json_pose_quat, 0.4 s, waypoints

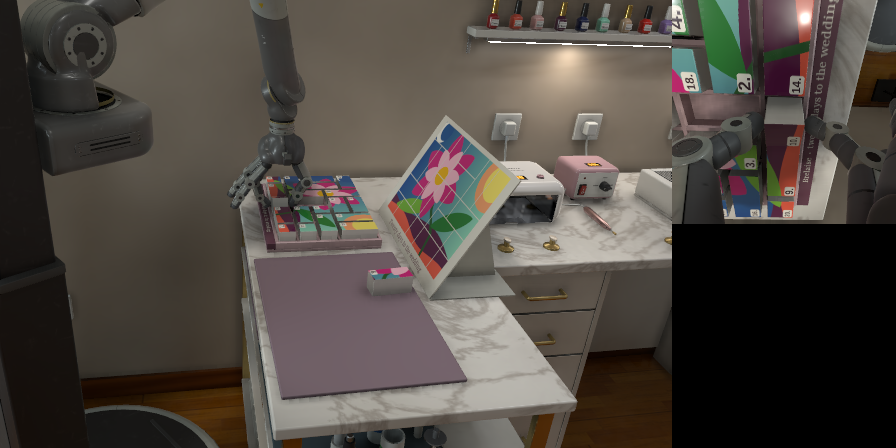R 567 49 53, -2 -1 -100, -82 58 1, 42, tips 0 -34 176, 30 111 168, 0 32 178, -30 117 164. Base. Camera -403 -1050 717, 66 61 -44, 70 -71 6
{"arm": {"position": [0.567, 0.049, 0.053], "rotation": [0.009, 0.460, -0.888, 0.000], "gripper": 0.042, "thumb": [0.000, -0.034, 0.176], "index": [0.030, 0.111, 0.168], "middle": [0.000, 0.032, 0.178], "ring": [-0.030, 0.117, 0.164]}, "base": [0.000, 0.000, 0.000]}

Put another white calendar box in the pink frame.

{"arm": {"position": [0.567, 0.049, 0.059], "thumb": [0.000, -0.033, 0.175], "index": [0.030, 0.124, 0.157], "middle": [0.000, 0.031, 0.178], "ring": [-0.030, 0.124, 0.158]}}
